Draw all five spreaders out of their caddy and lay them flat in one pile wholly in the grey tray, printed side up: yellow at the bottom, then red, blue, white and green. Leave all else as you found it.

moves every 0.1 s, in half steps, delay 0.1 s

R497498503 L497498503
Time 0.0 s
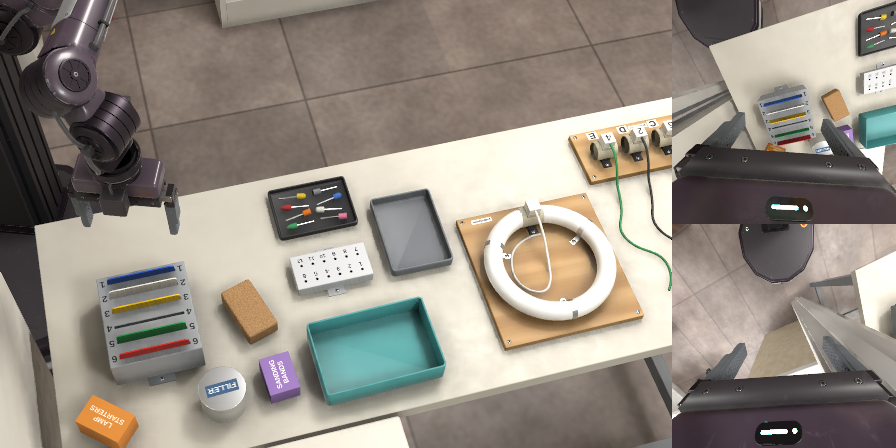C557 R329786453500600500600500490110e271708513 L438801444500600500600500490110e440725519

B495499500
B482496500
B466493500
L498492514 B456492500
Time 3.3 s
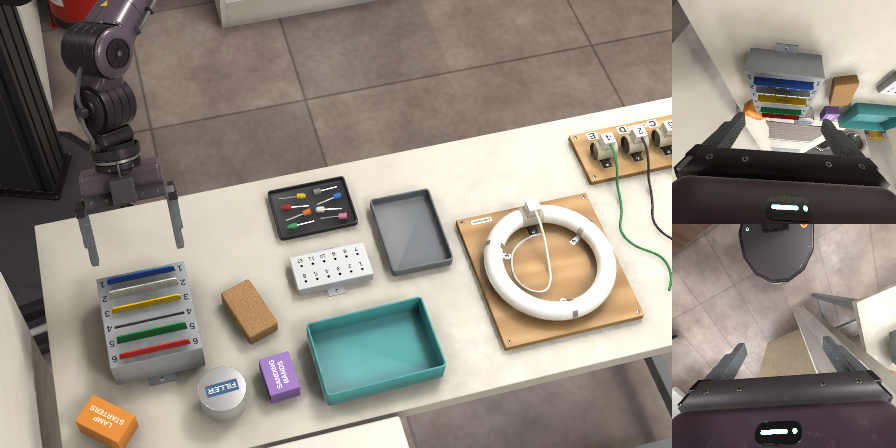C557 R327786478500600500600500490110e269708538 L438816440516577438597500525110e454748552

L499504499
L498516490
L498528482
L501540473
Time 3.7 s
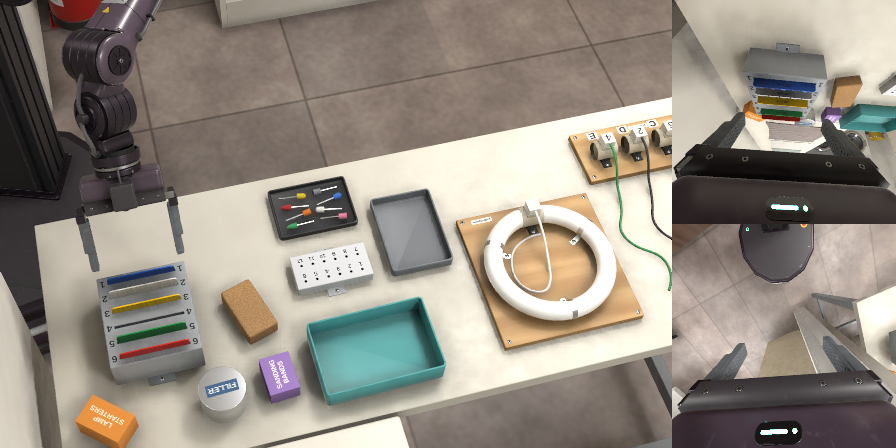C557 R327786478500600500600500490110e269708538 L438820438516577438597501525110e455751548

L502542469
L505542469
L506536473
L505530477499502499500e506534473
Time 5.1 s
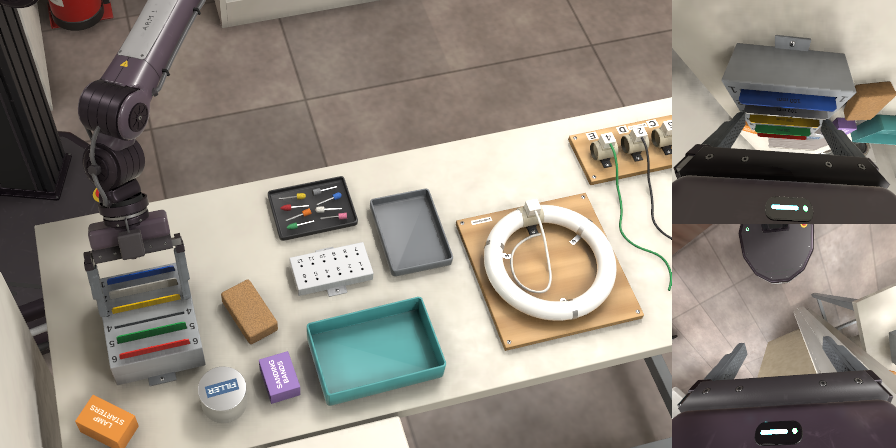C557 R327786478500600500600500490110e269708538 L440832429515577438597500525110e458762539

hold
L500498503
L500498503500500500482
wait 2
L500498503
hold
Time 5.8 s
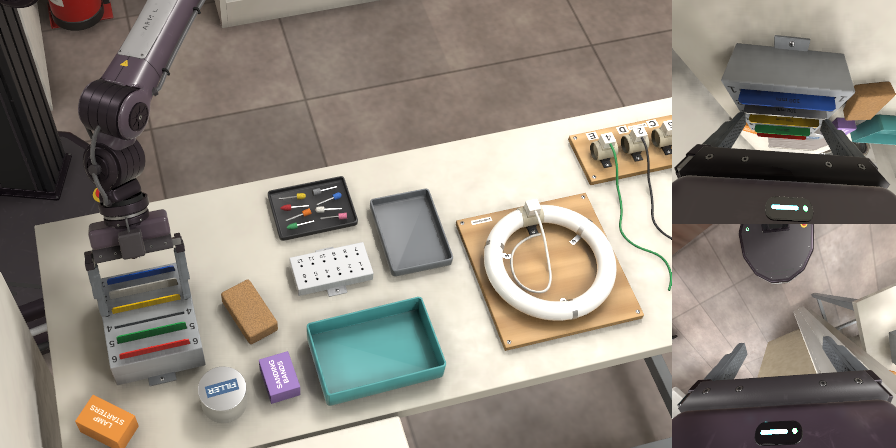C557 R327786478500600500600500490110e269708538 L440832429515577438597500525099e458762539

hold
hold
L499498501499500499491
hold
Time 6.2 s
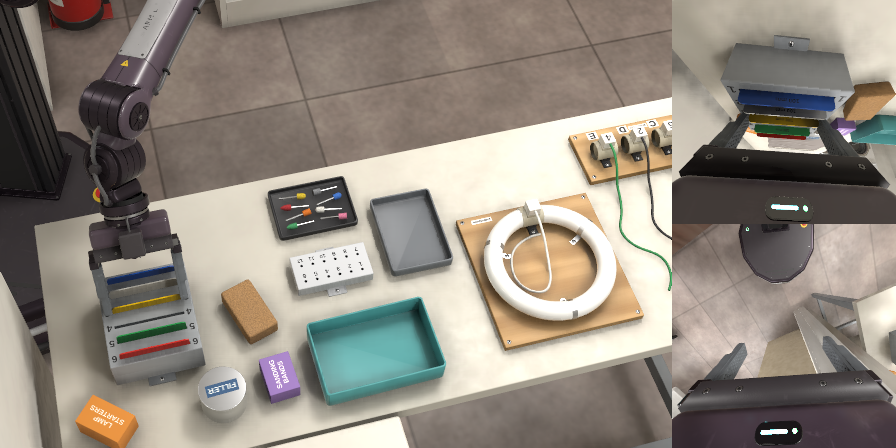C557 R327786478500600500600500490110e269708538 L440832429515577438597500525099e458762539

hold
L500492503500500500500
L500484503
L497472503
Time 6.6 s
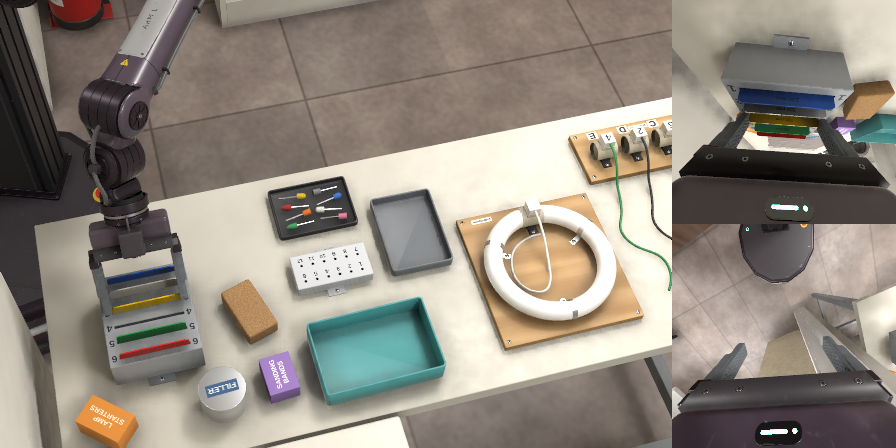C557 R327786478500600500600500490110e269708538 L441830429516577438597500525099e458761539

L497460503
L499450504
L500442503
L500440503e492474500
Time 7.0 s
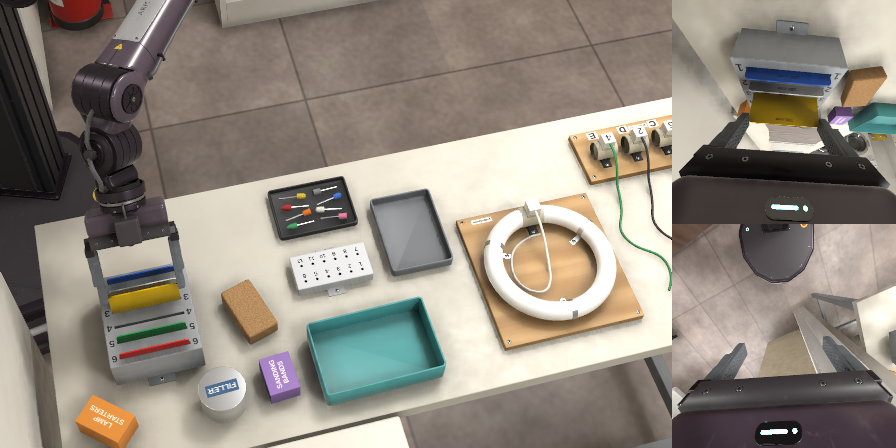C557 R327786478500600500600500490110e269708538 L440820429516577438597500525099e458758540

L502444504503502497500
L510450510505506491500
L524460515511510483500
L543472522519518471500
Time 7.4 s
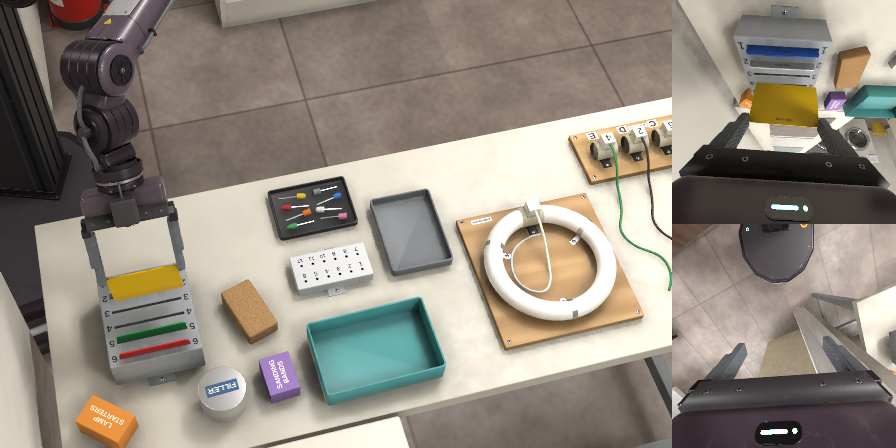C557 R327786478500600500600500490110e269708538 L443810430518579441598492520099e455751541

L559484528526526464500
L576494536532530461500
L590498542536532460500
L602498547540534461500e473454494
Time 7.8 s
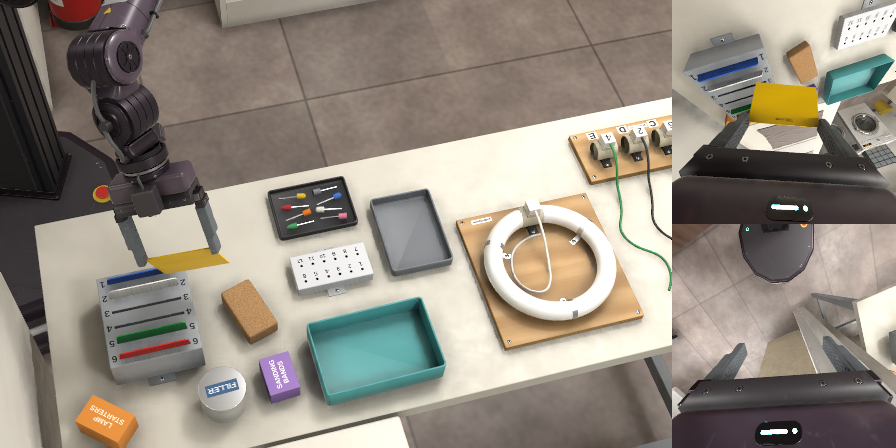C557 R327786478500600500600500490110e269708538 L460808437530584455593463493099e451742541

L607498550542534462500e471456489
L607498550542534465500e473466482
L609500551544534468500e474472475
L609504551547536471500
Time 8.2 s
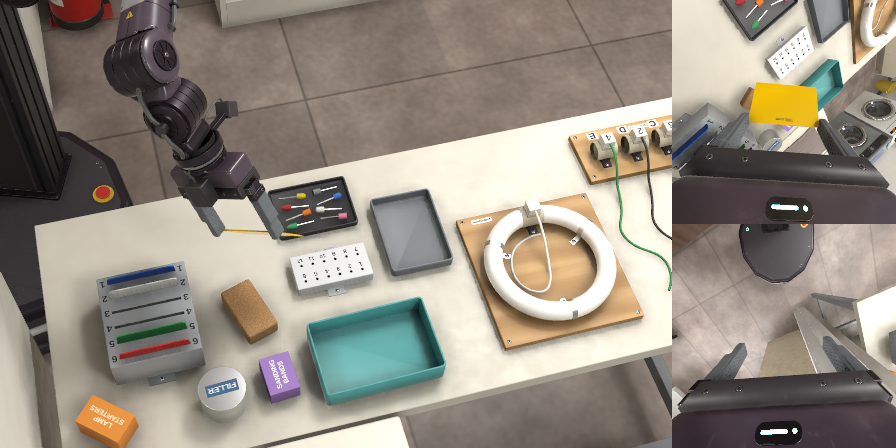C557 R327786478500600500600500490110e269708538 L484808448543586473574450456099e445734539

L607510550547536473500
L607526550549536478500
L607542550550534479500
L603558548552534480500
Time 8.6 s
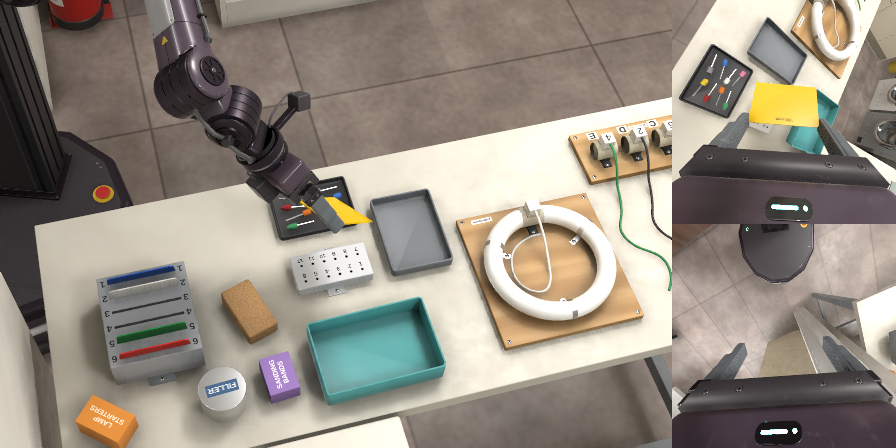C557 R327786478500600500600500490110e269708538 L508814458553585493549463421099e442733529

L597570546553534485500
L583578540549530489500
L569578535541524492500
L552566527527516495500
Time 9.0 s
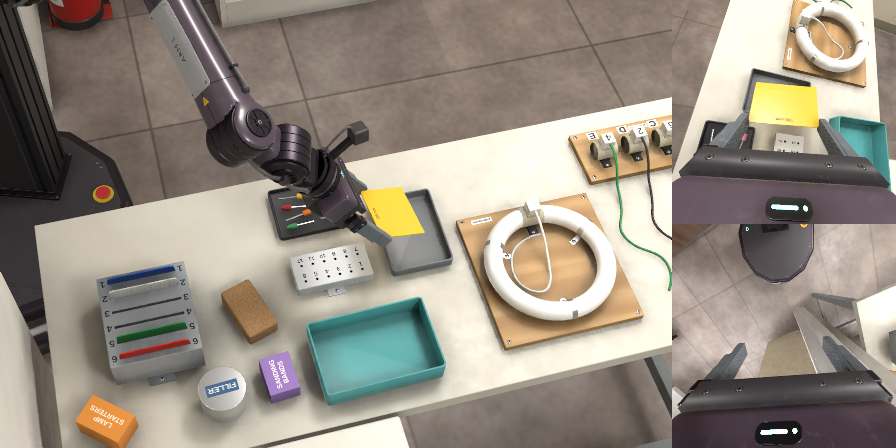C557 R327786478500600500600500490110e269708538 L528831467561579511527493404099e442744513

L534554519517510497500
L517536511507506498500
L506520508
L499508504
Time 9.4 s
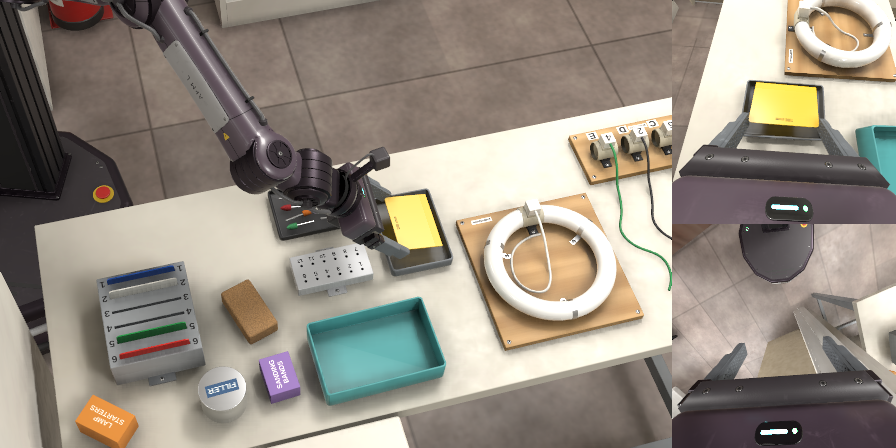C557 R327786478500600500600500490110e269708538 L533839469562577514522500402099e443751509

hold
hold
hold
hold
L503510503500498500500
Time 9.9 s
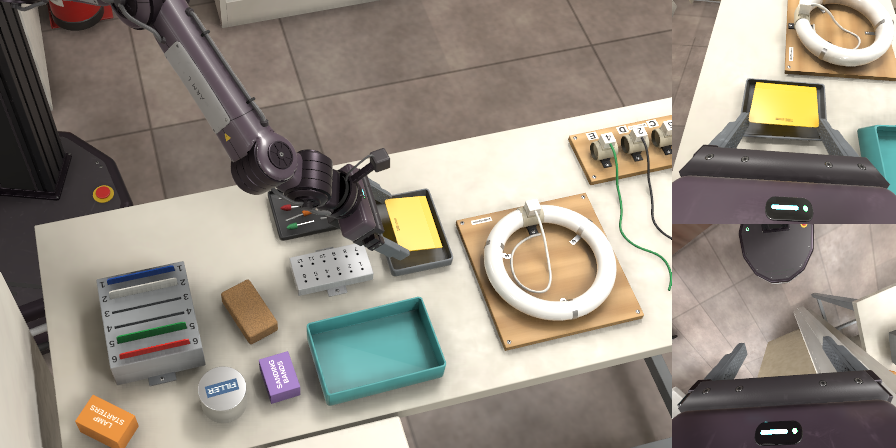C557 R327786478500600500600500490110e269708538 L533840469562577514522500402099e443752509

L506522503500496500500
L503524503
L500516503500498500510
L497506503499500499507
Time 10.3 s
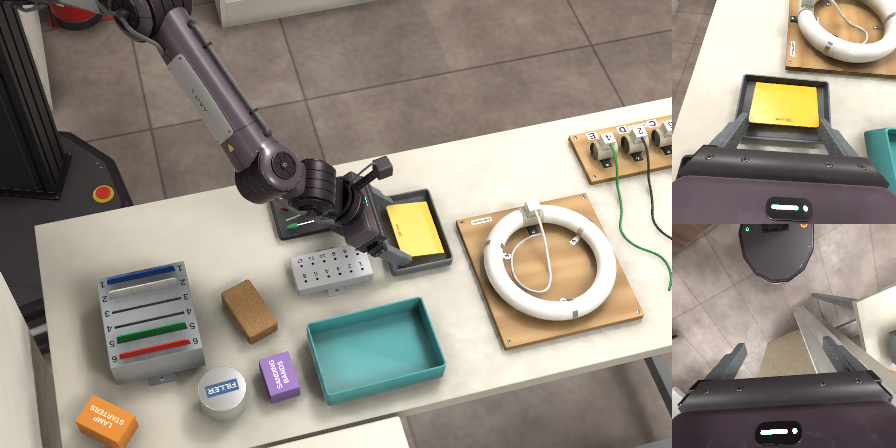C557 R327786478500600500600500490110e269708538 L534845469561577516524500403099e444756507

L497498503499500499500
L497496503
hold
hold
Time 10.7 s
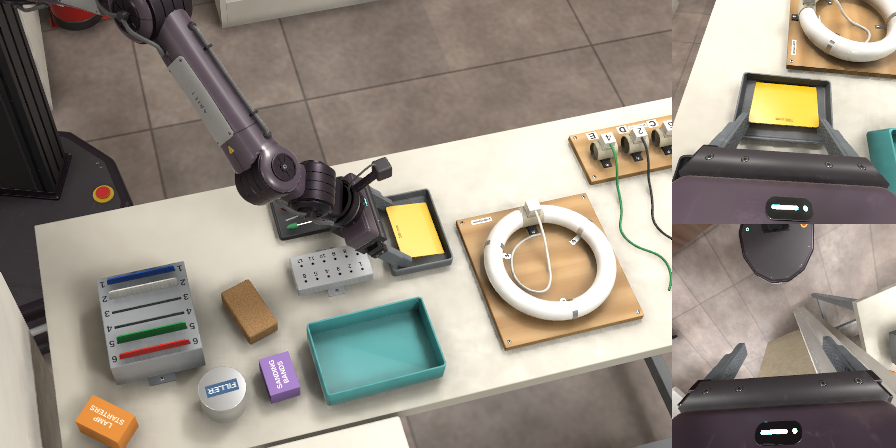C557 R327786478500600500600500490110e269708538 L534846469562577515524500403105e444756507

hold
hold
hold
hold
L497488503
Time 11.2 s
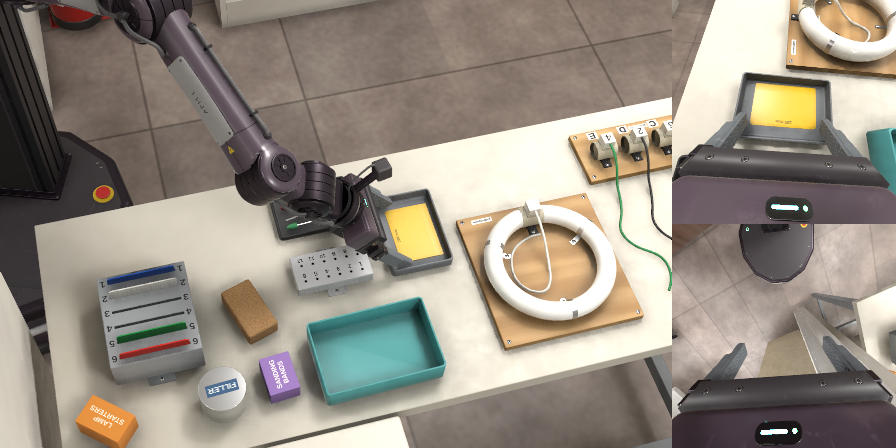C557 R327786478500600500600500490110e269708538 L534846469562577515524500403106e444756507

L497474503500500500504
L497456503e490480499
L497440503496498502500
L494426500487492502500
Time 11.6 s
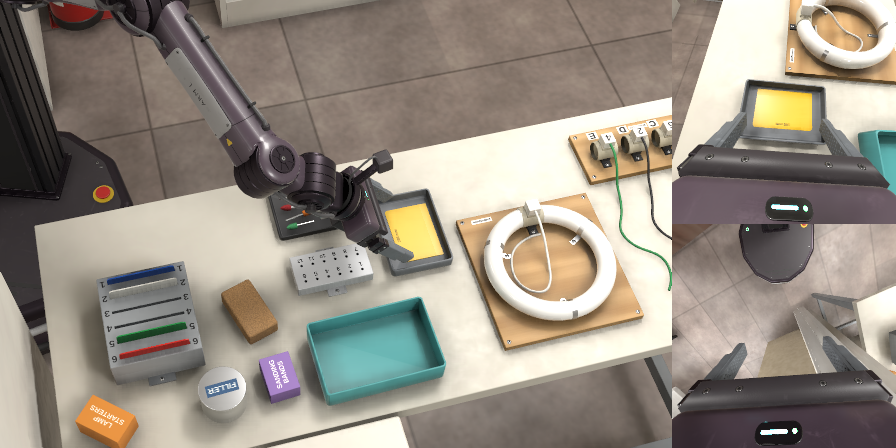C557 R327786478500600500600500490110e269708538 L534837469561578514525499403106e443751509

L491422497476486502500
L478432488463480504500
L463444481454474508500
L443464470449470513500
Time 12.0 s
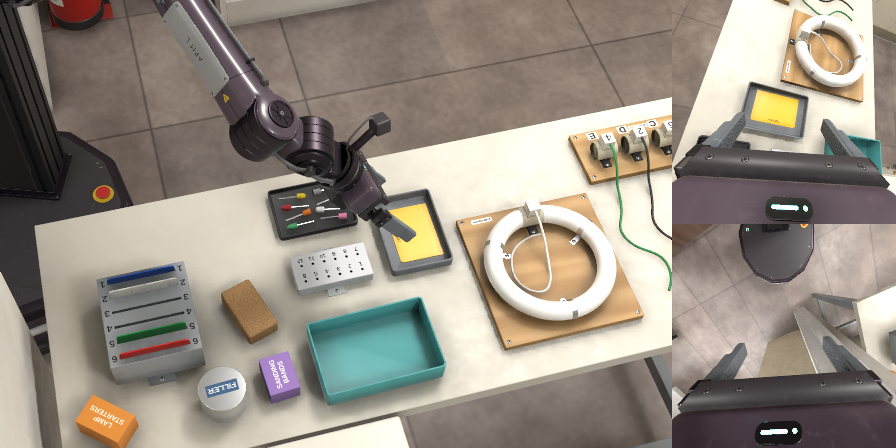C557 R327786478500600500600500490110e269708538 L530823466557582502539475411110e445742521

L425480457449468515500
L407492444451466517500
L392498439451466520500e515506536
L387500436452466524500e515512531
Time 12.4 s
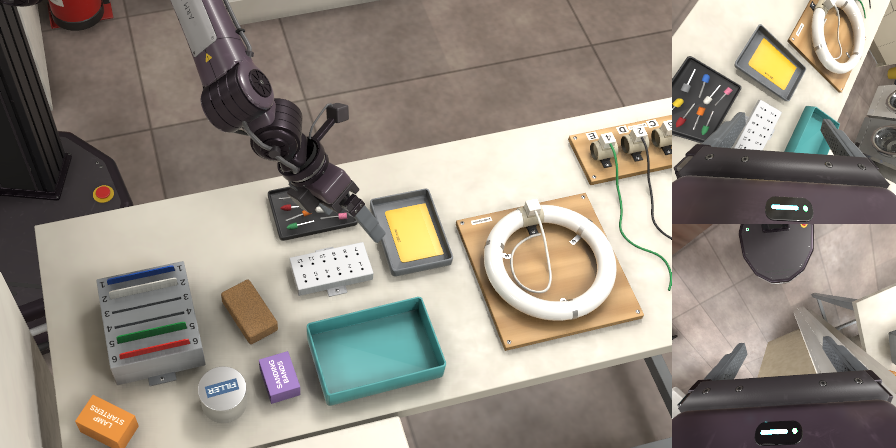C557 R327786478500600500600500490110e269708538 L513820456550586485560454435110e447740530

L384498436453466527500
L382498435454466528500
L382498435457466531500
L381498434458466535500
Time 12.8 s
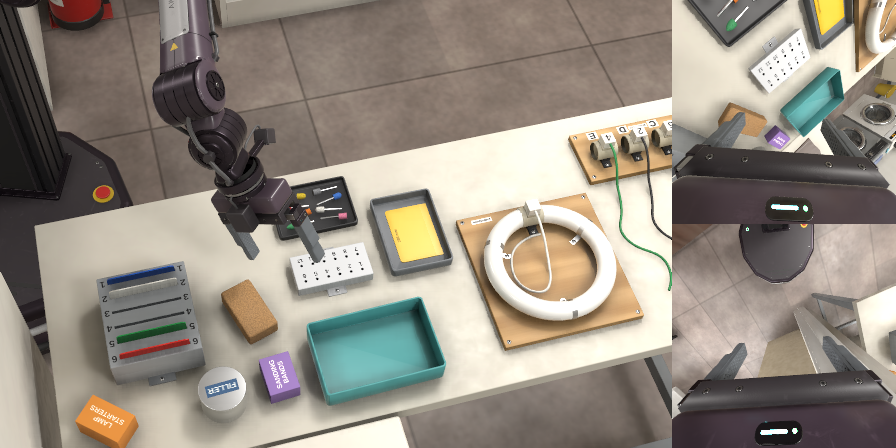C557 R327786478500600500600500490110e269708538 L485820439537586464585453476110e452747537

L381498434458466538500
L384498436463468539500e509530481
L390498439464468540500e504522476
L401502447468472539500
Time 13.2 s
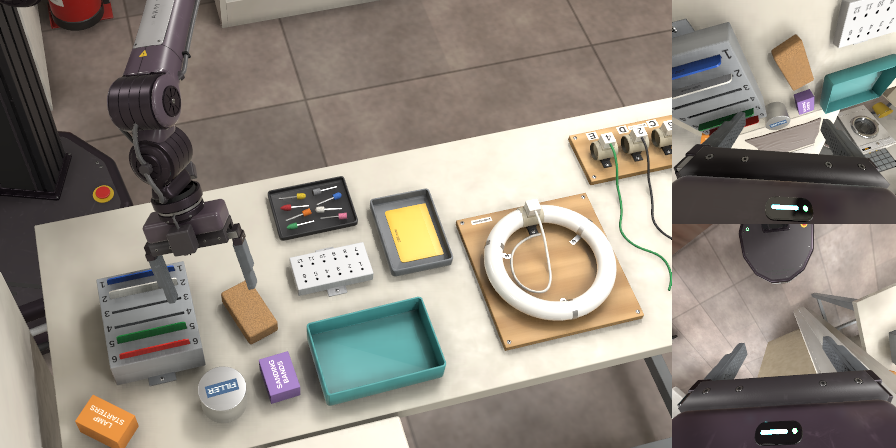C557 R327786478500600500600500490110e269708538 L459820424524581447597478510110e455753534

L417508457474478533500
L437516468482486524500
L456524477490492516500
L474522486
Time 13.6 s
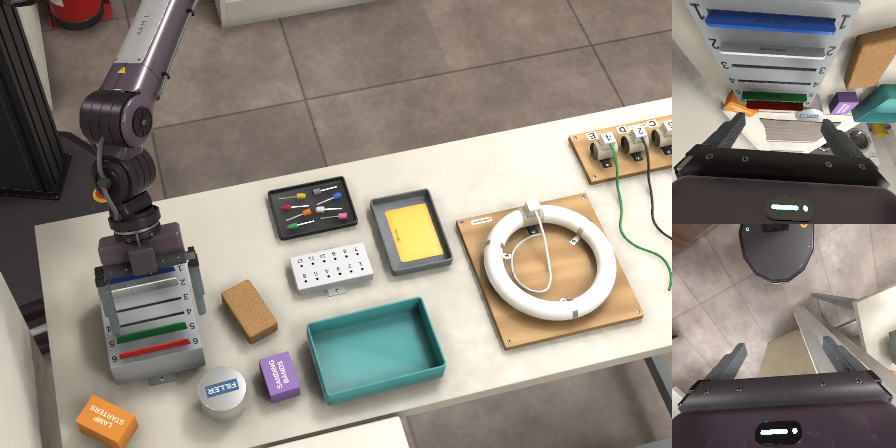C557 R327786478500600500600500490110e269708538 L446823417517578439597498524110e455756530

L488518492499500501500
L500518489
L504522484
L504520484
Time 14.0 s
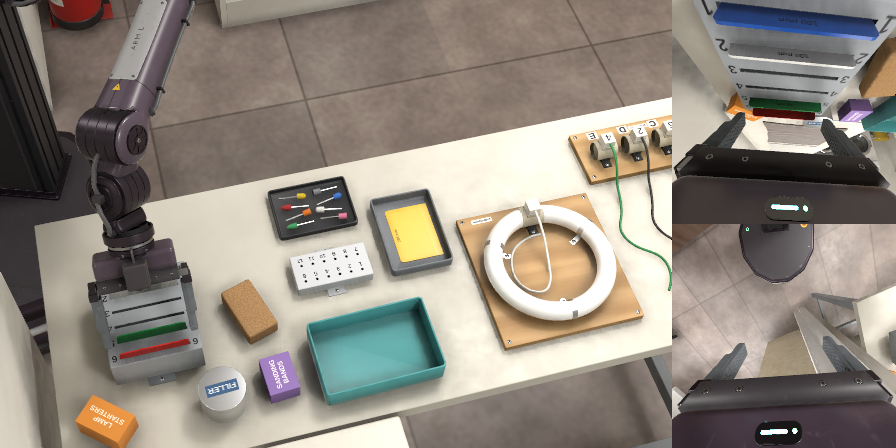C557 R327786478500600500600500490110e269708538 L444829413516577439597500525110e453755525

L501516487
L500508494
hold
hold
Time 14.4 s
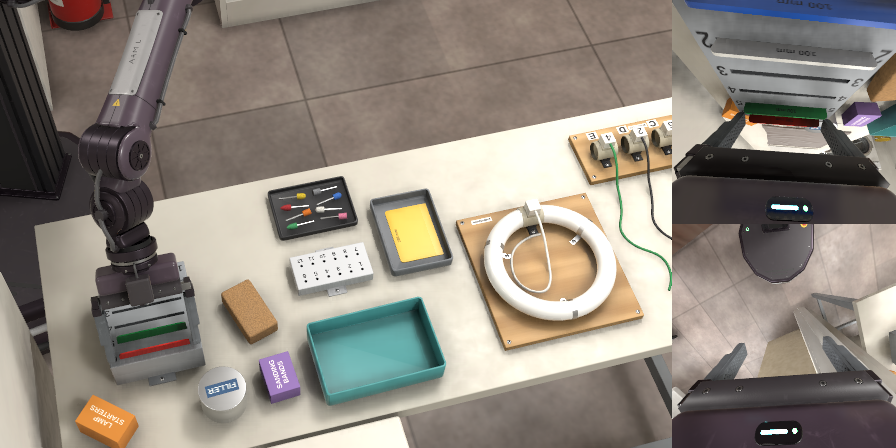C557 R327786478500600500600500490110e269708538 L445832410516577439597500525110e452755523

hold
hold
L499498501
L499500501500500500482
L499498501
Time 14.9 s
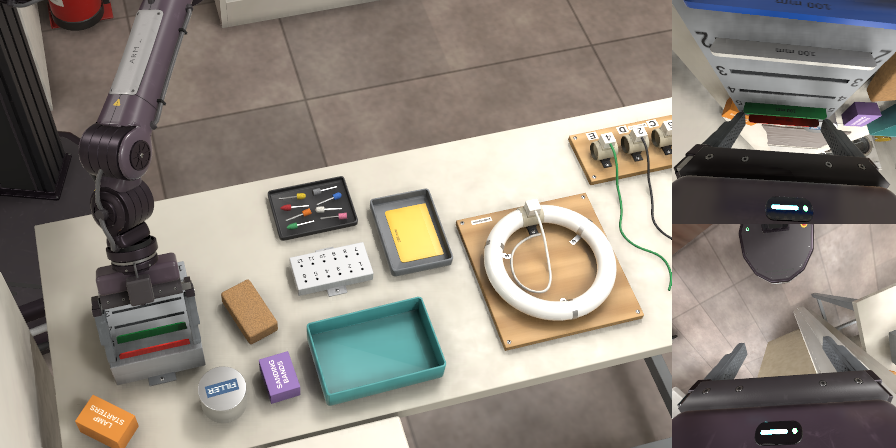C557 R327786478500600500600500490110e269708538 L445832410516577439597500525110e452755523

hold
hold
hold
hold
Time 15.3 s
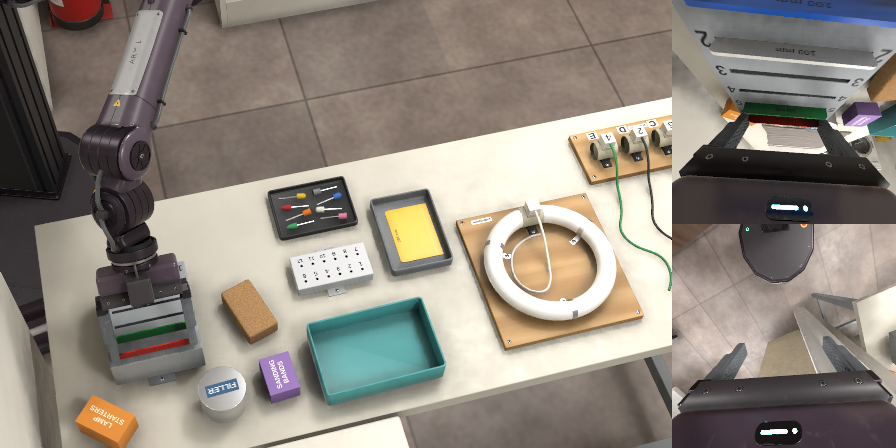C557 R327786478500600500600500490110e269708538 L445832410516577439597500525099e452755523

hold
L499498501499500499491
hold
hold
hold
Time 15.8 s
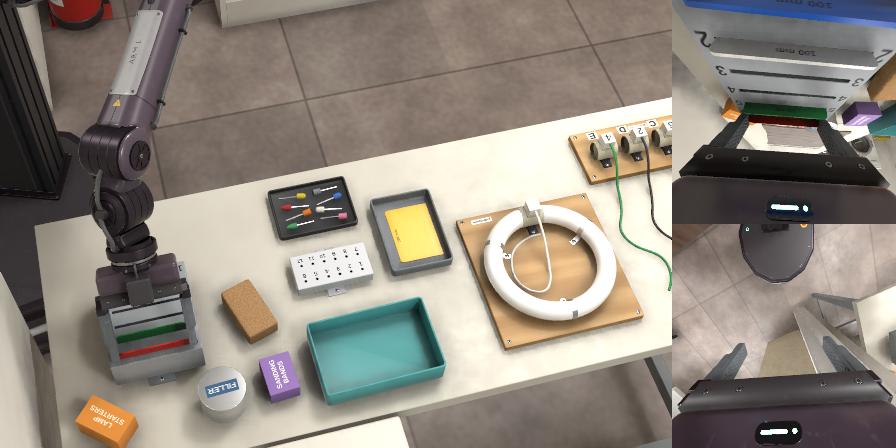C557 R327786478500600500600500490110e269708538 L445832410516577438597500525099e452755523

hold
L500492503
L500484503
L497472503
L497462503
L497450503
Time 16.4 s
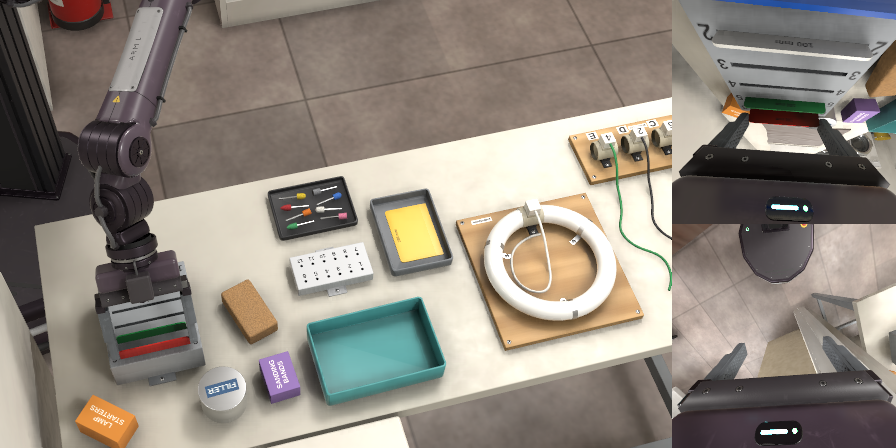C557 R327786478500600500600500490110e269708538 L445829410516577438597500524100e452754523

L499440501
L500438503
L502442504501500499500
L512450511505506491500
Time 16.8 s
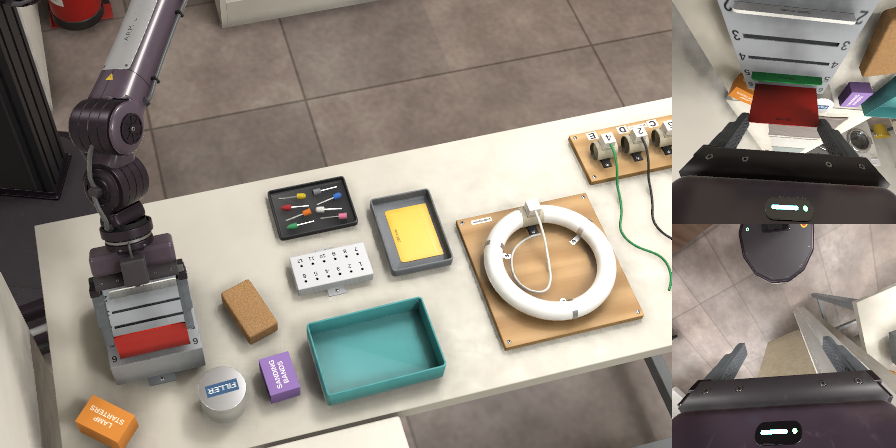C557 R327786478500600500600500490110e269708538 L445816410516577438597500524099e451750526

L523460519511510483500
L540474530521518473500
L555484538529526464500
L572492549533530460500
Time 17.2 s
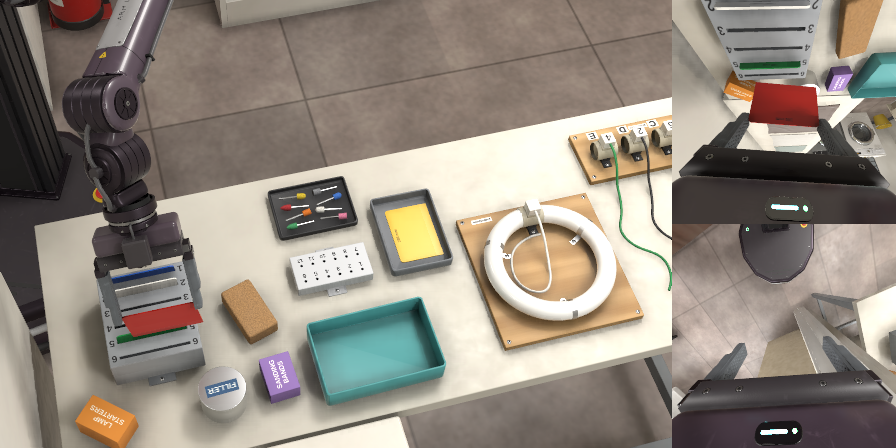C557 R327786478500600500600500490110e269708538 L452809415522581445598482512099e448744526

L586498560536530460500e480468503
L596498567539532462500e482468505
L602498570542534465500
L604498571543534466500
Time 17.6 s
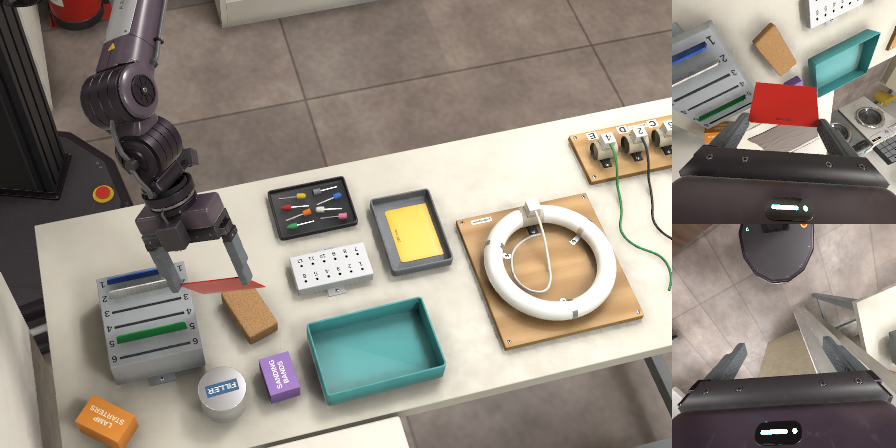C557 R327786478500600500600500490110e269707538 L472808428535586462587456480099e445737528

L604498571544534468500
L602502572547536471500
L602512572550536473500
L602526572550534476500
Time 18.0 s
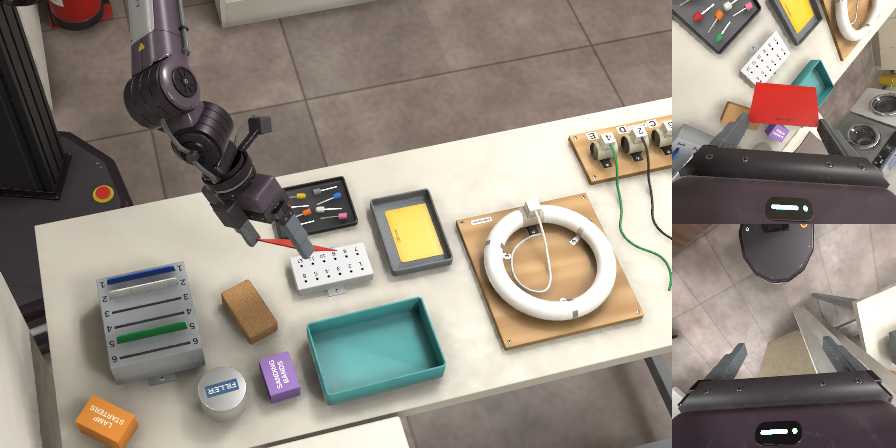C557 R327786478500600500600500490110e269707538 L495809443547586481565452442099e441734526

L601540571550534479500
L599556570552534483500
L592570566552532486500
L579576556548528490500
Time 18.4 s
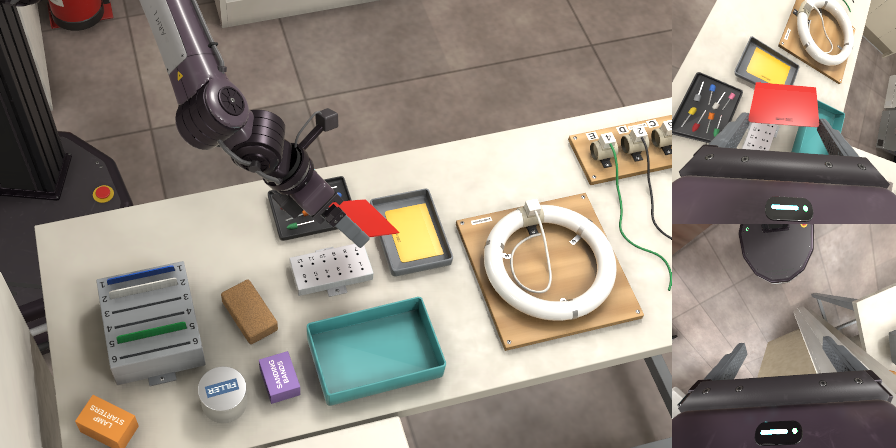C557 R327786478500600500600500490110e269707538 L518820458556583502541474412099e441739516

L565576548541524492500
L548566537528518494500
L532554528517510497500
L517536517508504500500
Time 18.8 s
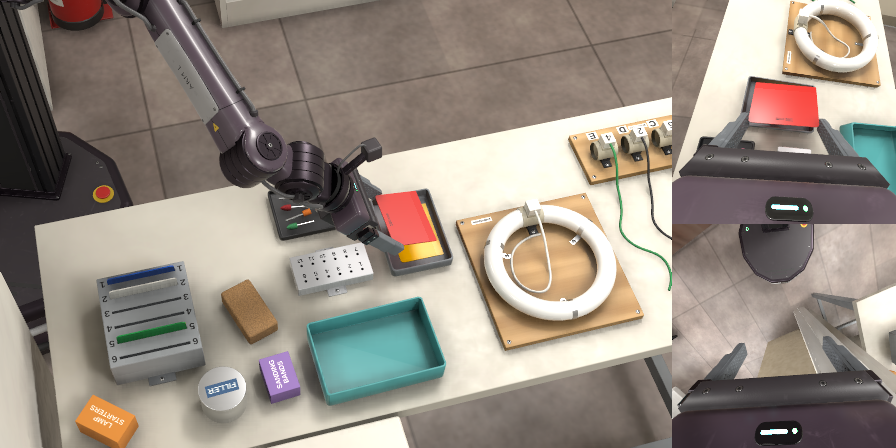C557 R327786478500600500600500490110e268707538 L532835467562577515525498403099e442750508

L506520508
L499508504
hold
hold
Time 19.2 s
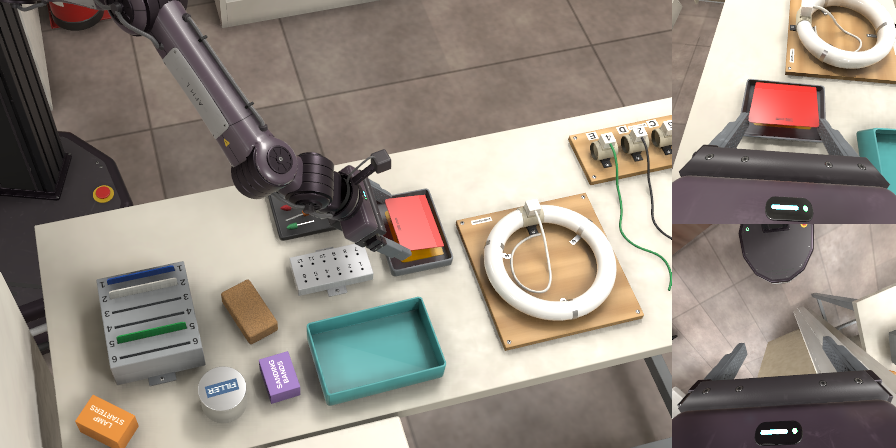C557 R327786478500600500600500490110e268707538 L533840469562577516524501403099e443753507

hold
L500510503
L503522503
L503522503
